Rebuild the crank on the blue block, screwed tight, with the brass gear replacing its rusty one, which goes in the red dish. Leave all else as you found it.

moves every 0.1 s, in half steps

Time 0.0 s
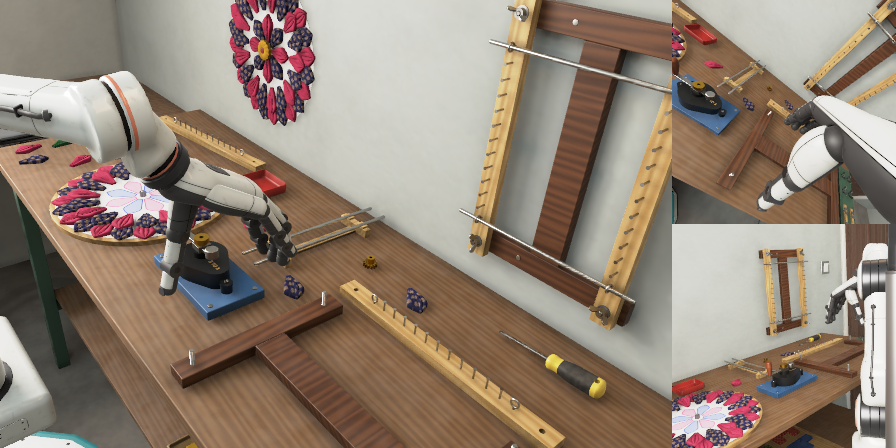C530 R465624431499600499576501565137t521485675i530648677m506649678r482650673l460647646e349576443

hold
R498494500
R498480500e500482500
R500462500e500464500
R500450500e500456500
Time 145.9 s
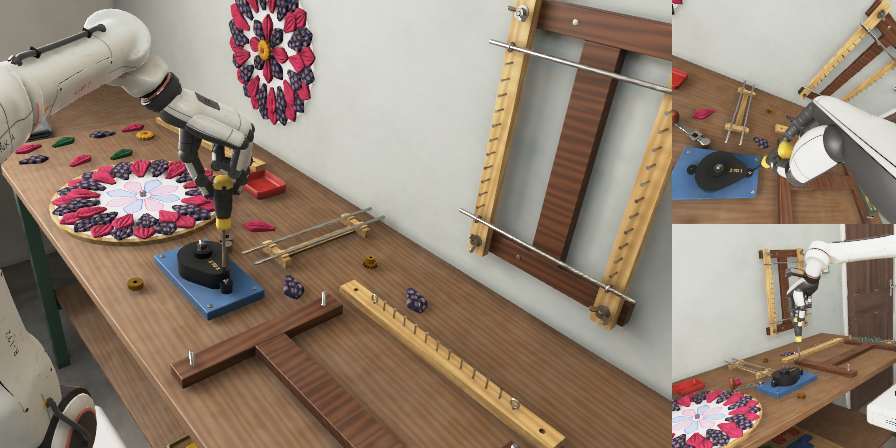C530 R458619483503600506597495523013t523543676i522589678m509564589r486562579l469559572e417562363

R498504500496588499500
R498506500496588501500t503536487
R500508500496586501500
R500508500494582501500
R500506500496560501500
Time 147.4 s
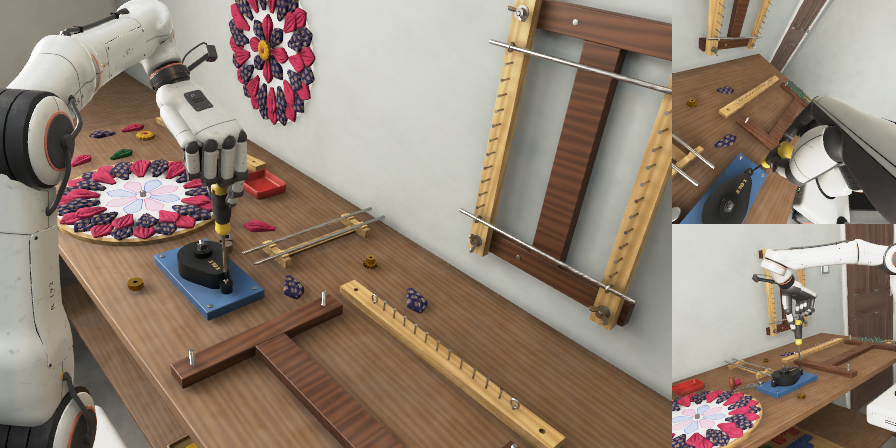C530 R458621483506600499574495433013t523543676i522589678m509564589r486562579l469559572e420564399

R501508496
R501508496
R500506498502476500500
R500502498502442500500
R499502496502422500500
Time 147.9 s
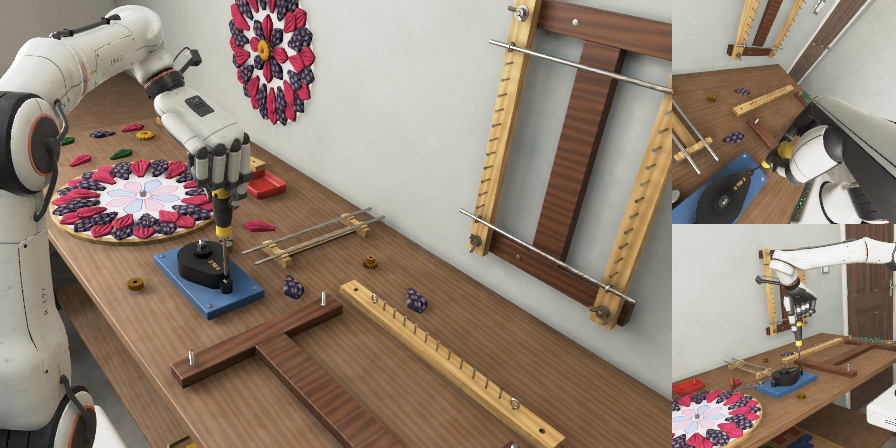C530 R458623483506600500590495456013t523543676i522589678m509564589r486562579l469559572e419562392

R499504496502412500500
R500504498502406500500
R500504498504406501500
R502504498504404501500
R503504496504414501500
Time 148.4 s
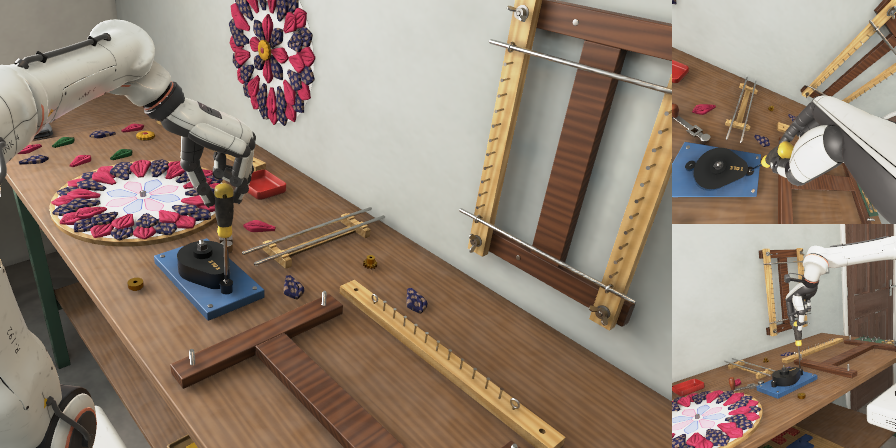C530 R459623483503600503591496541013t523543676i522589678m509564589r486562579l469559572e417562363

R501504496504428501500
R501504496504434501500
R502504498504448501500
R504502499504472501500
hold
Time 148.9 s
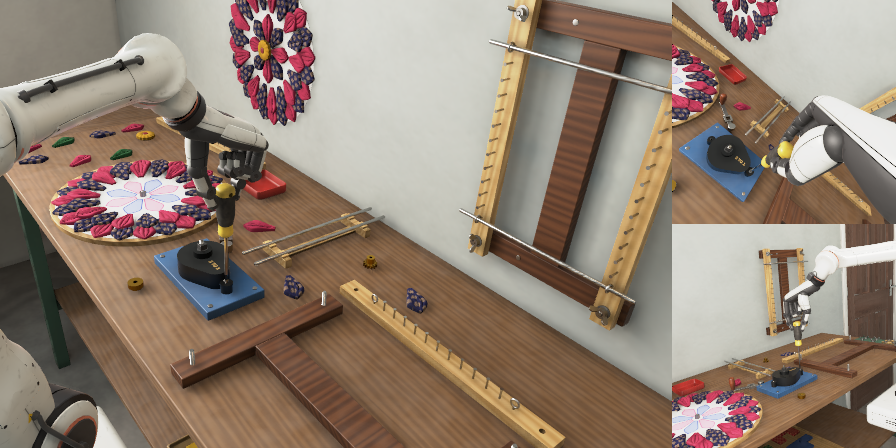C530 R459623483501600505565496576013t523543676i522589678m509564589r486562579l469559572e411564352

R500502498502498500500
hold
hold
R500498498500506500500
R500492498500512500500
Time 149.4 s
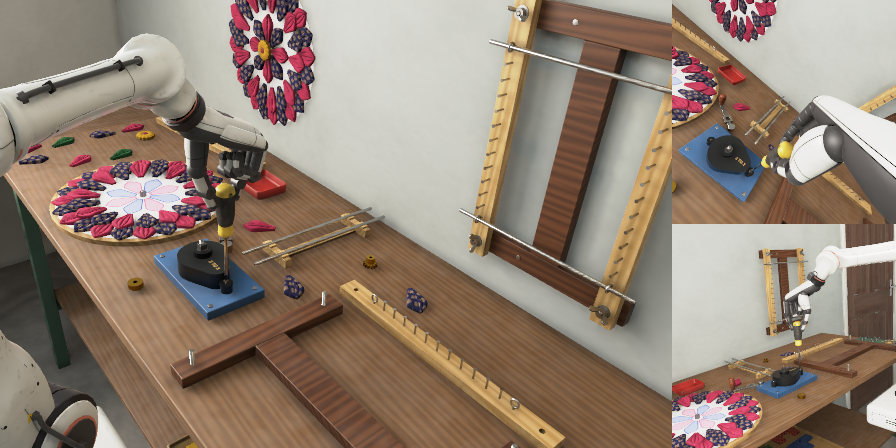C530 R459623483501600506567495575013t523543676i522589678m509564589r486562579l469559572e411564352

R500486498500512500500
R500484498500510500500
R500486500500518500500
R498490500500532500500
R498492498498554500500
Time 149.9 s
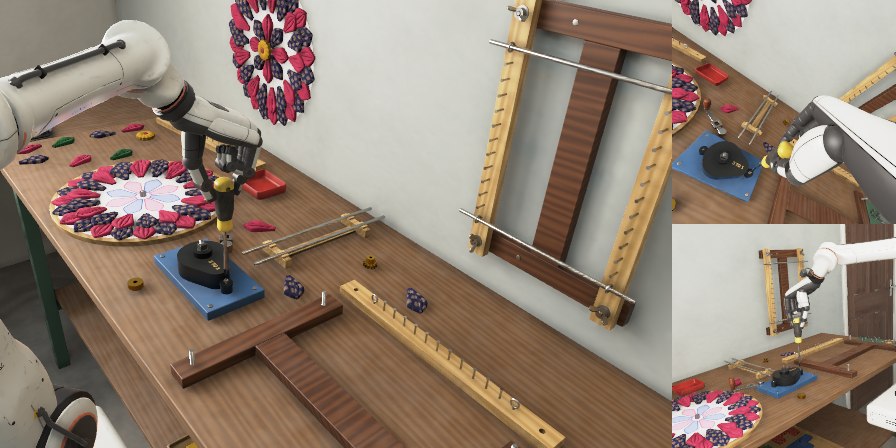C530 R459620483502600506581495558013t523543676i522589678m509564589r486562579l469559572e414564353

R498494498498572500500
R498498500498584500500
R498500500496588499500
R498504502496588501500
R498506502496590501500
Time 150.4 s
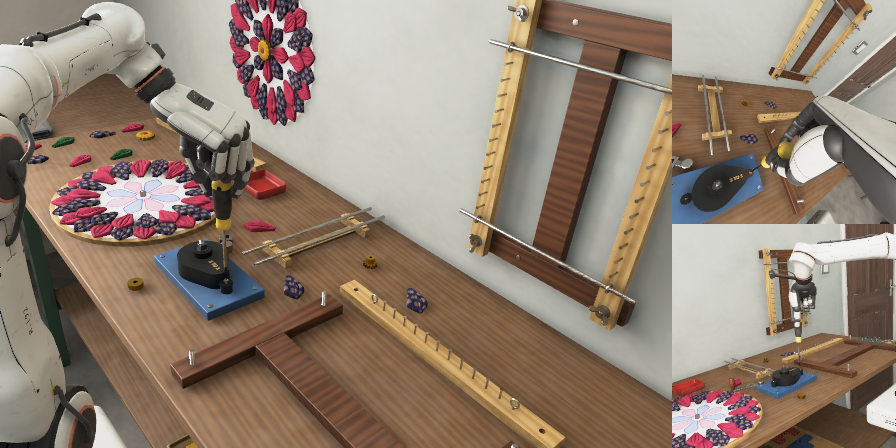C530 R458619483506600504598495482013t523543676i522589678m509564589r486562579l469559572e418561374

R498506500496586501500
R500506500496582501500
R500506498496562501500
R500506500495534503500t504536486
R500502498498512502500
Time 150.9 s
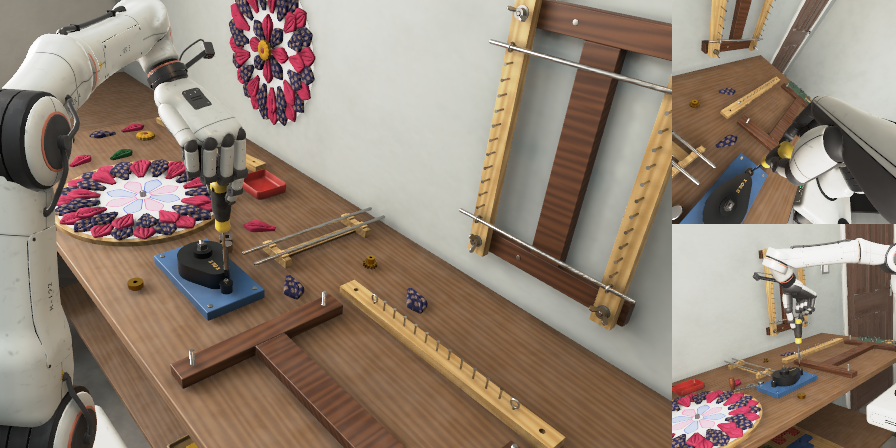C530 R458620483506600500575495434013t524543676i522589678m509564589r486562579l469559572e419564397

R502502498498504502500
R501500496
hold
hold
R500500498
R500502498
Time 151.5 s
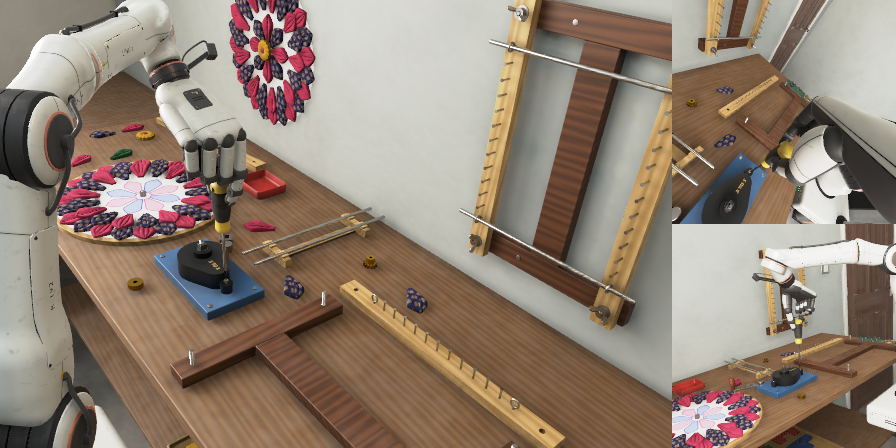C530 R458621483506600499574495433013t524543676i522589678m509564589r486562579l469559572e420564399

R501504496
R501506496
R500508498
R500508498
R501506496500476500500
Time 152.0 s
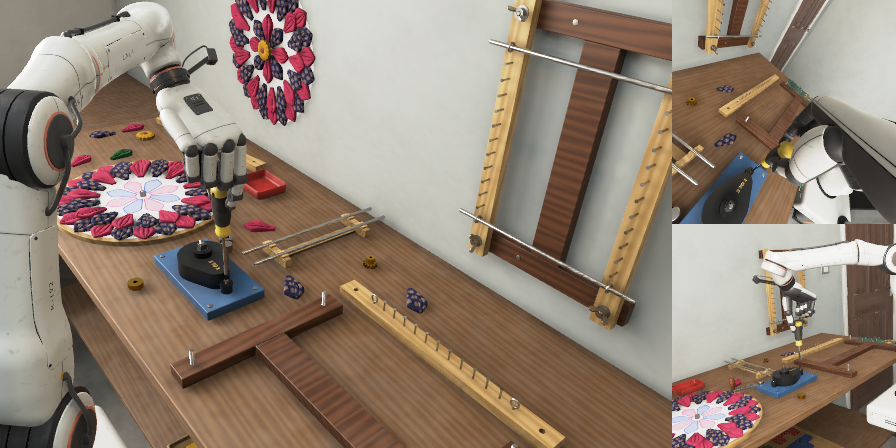C530 R458623483506600499574495433013t524543676i522589678m509564589r486562579l469559572e420564399

R501502496502442500500
R501504496502422500500
R500504498502412500500
R500504498502406500500
R500504498504402501500
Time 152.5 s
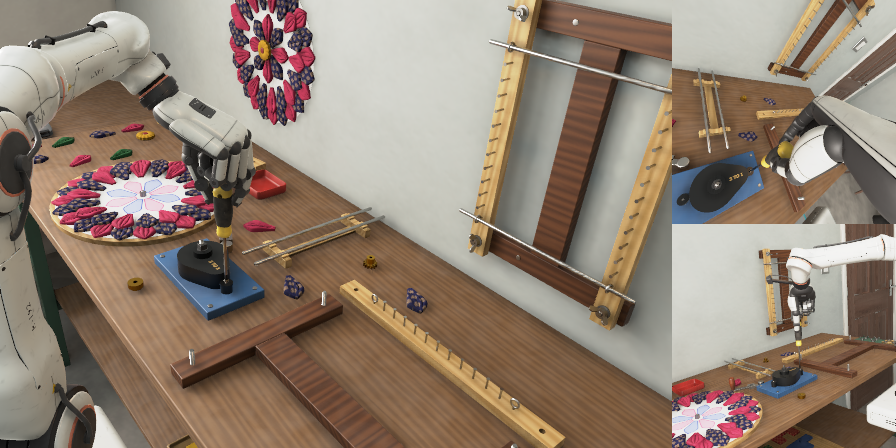C530 R458623483505600502600495497013t524543676i522589678m509564589r486562579l469559572e418561374

R503504496504404501500
R503504496504416501500
R500506498504426501500
R500506498504434501500
R502504498504448501500
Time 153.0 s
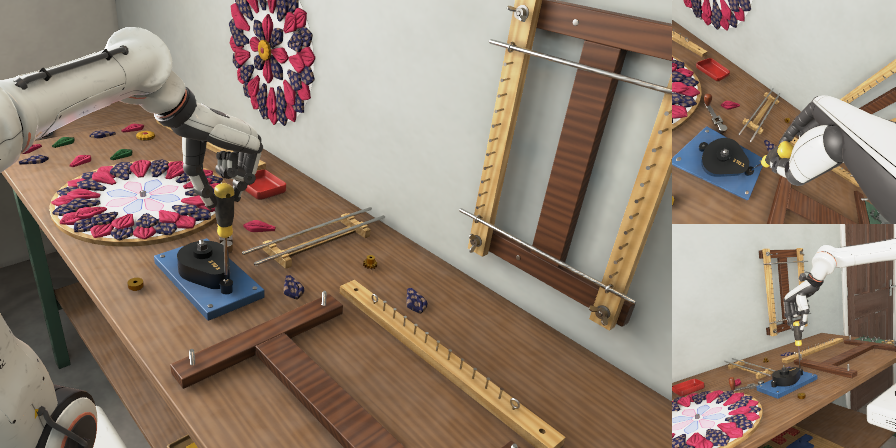C530 R459623483502600504574496567013t524543676i522589678m509564589r486562579l469559572e413563354

R504504499504472501500
R502504498502490500500
hold
hold
R500498498500506502500
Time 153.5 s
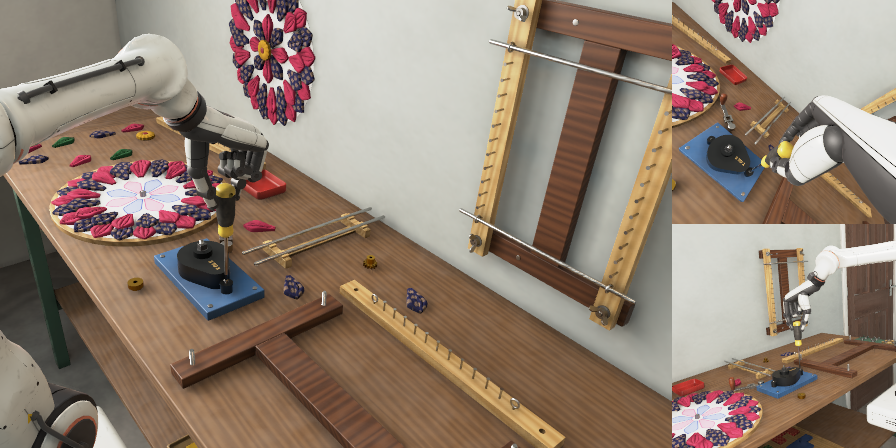C530 R459623483501600505564495576013t524543676i522589678m509564589r486562579l469559572e411564352

R500492498500510502500
R500486498500512500500
R500482498500512500500
R498486498500518500500
R498490498500530500500
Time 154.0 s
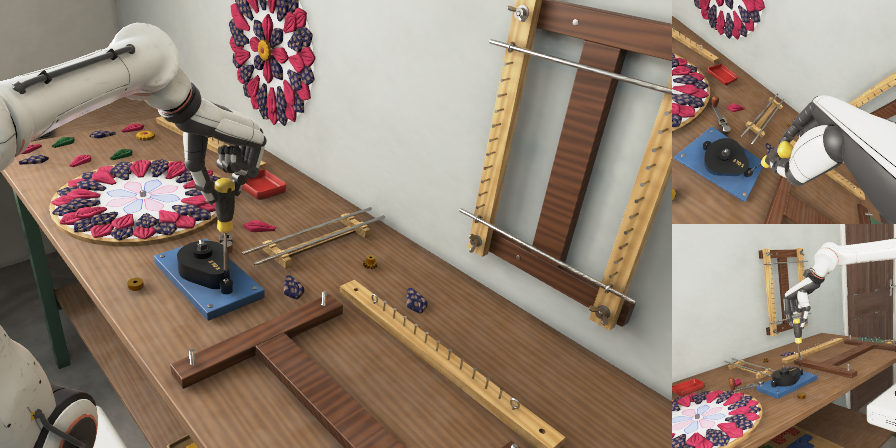C530 R459620483501600505573496568013t524543676i522589678m509564589r486562579l469559572e413564353

R498492500498554500500
R498494500498574500500
R498498500498584500500
R498500500496588499500
R498504500496590499500
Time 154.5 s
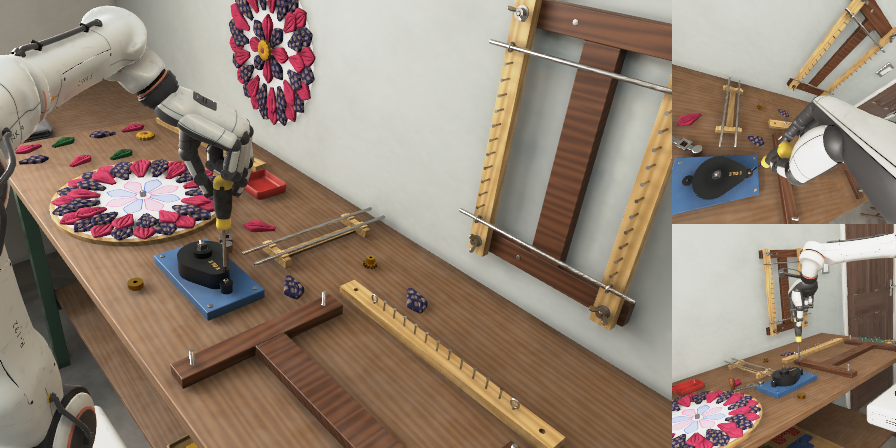C530 R458619483504600505600495507013t524543676i522589678m509564589r486562579l469559572e418561369

R498506500496588501500
R498506500496584501500
R500506500496580501500
R500506500495562503500
R500506500495534503500
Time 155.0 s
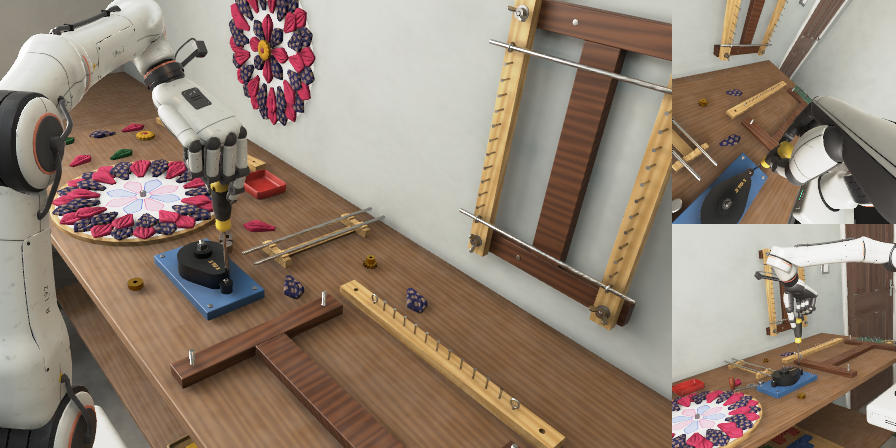C530 R458620483506600501578496438013t524543676i522589678m509564589r486562579l469559572e419563395

R500504498498514502500t502536487
hold
hold
R500500498498498502500
R500502498
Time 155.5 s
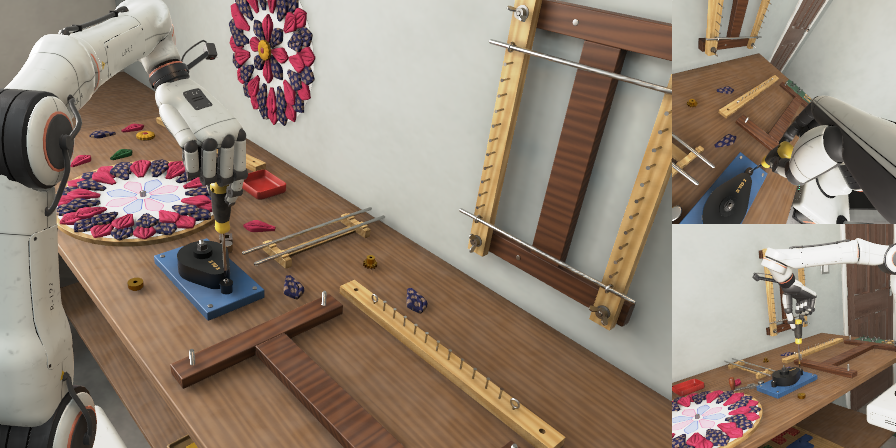C530 R458621483506600500574496433013t524543676i522589678m509564589r486562579l469559572e420564398

R502506498
R501506496
R501508496
R500508498500496500500
R500508498500468500500
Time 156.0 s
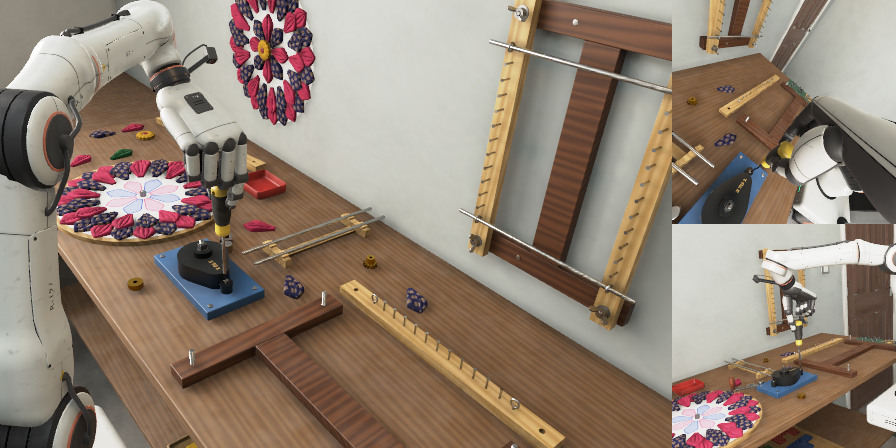C530 R458622483505600499575495434013t524543676i522589678m509564589r486562579l469559572e420564398

R500508498500436500500
R499510496502418500500
R501510496502412500500
R501510496502410500500
R500510498502406500500
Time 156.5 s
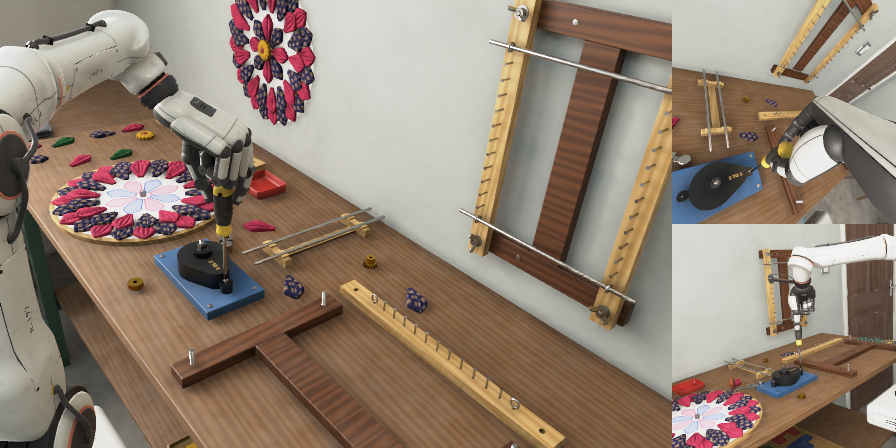C530 R458622483505600501600495492013t524543676i522589678m509564589r486562579l469559572e418561373

R500510498504404501500
R503510496504416501500
R503510496504428501500
R502510498504436501500
R502510498504452501500
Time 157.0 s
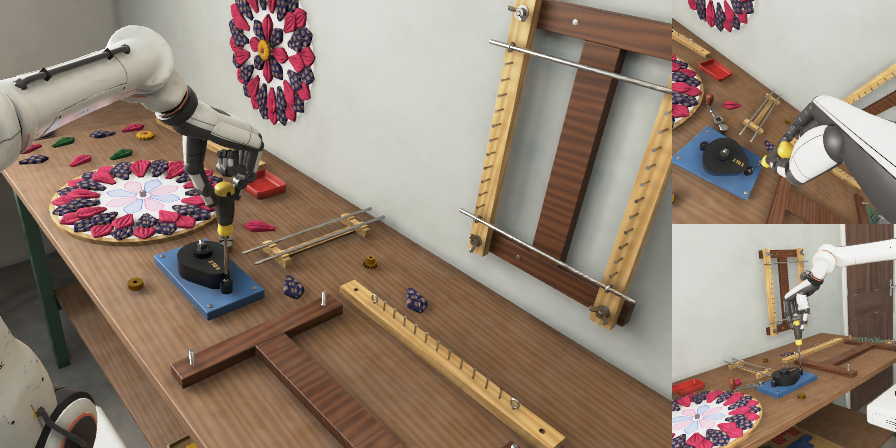C530 R459622483501600504572496569013t524543676i522589678m509564589r486562579l469559572e413564354

R502510498504476501500
R500510498502492500500
hold
hold
R500504498500506500500
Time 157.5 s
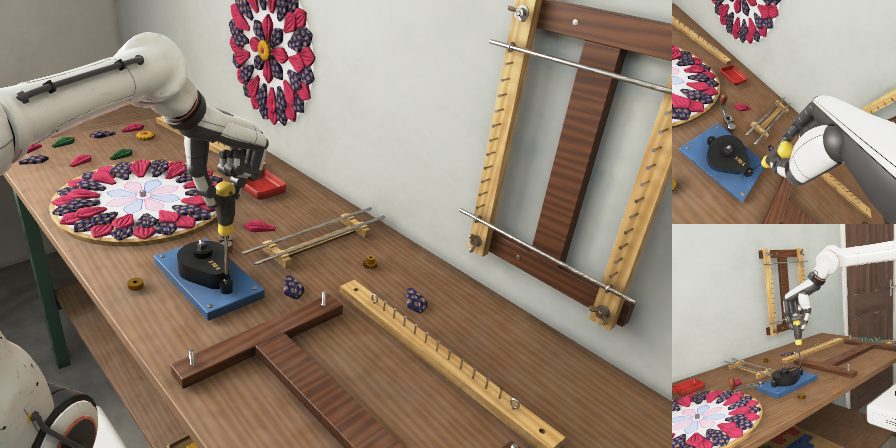C530 R459622483501600506564495577013t524543676i522589678m509564589r486562579l469559572e411564352

R500496498500512500500
R500490500500512500500
R500484500500512500500
R500486498500520500500
R498490498498530500500
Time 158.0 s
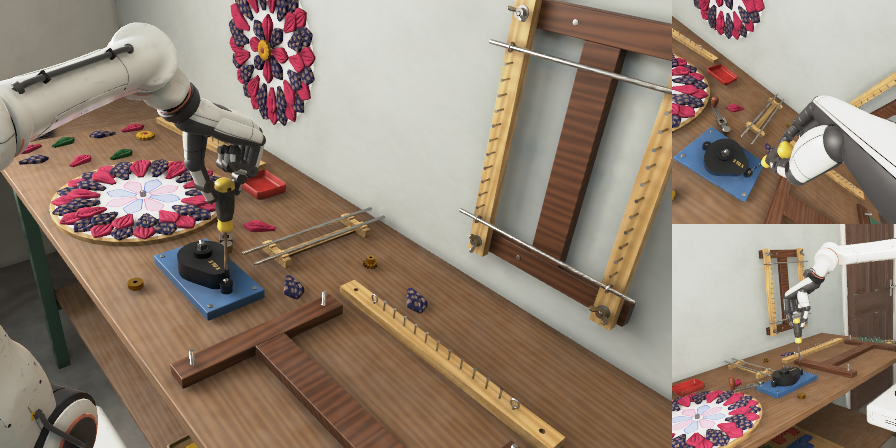C530 R459620483501600506574495567013t524543676i522589678m509564589r486562579l469559572e413564353

R498492500498552500500
R498494500498574500500
R498498500498586500500
R498500500498588500500
R498504500496588501500
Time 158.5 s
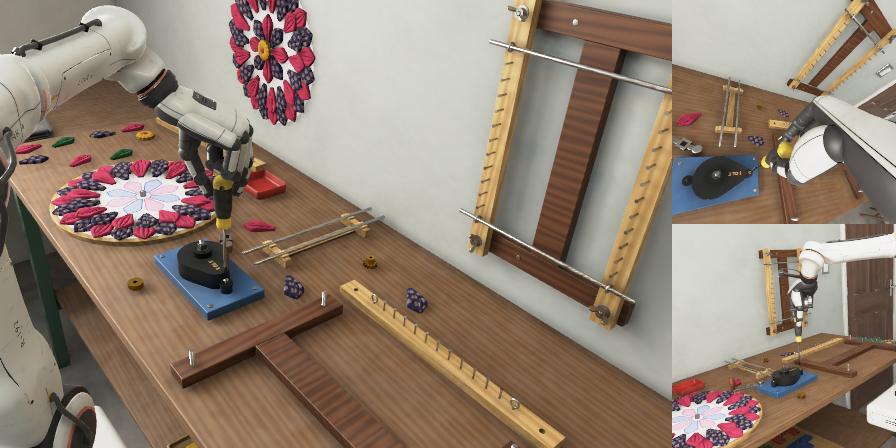C530 R458619483505600505600495507013t524543676i522589678m509564589r486562579l469559572e418561369

R498506500496590501500
R498508502496586501500
R498506500496582501500
R500506500496560501500
R500506500496532501500
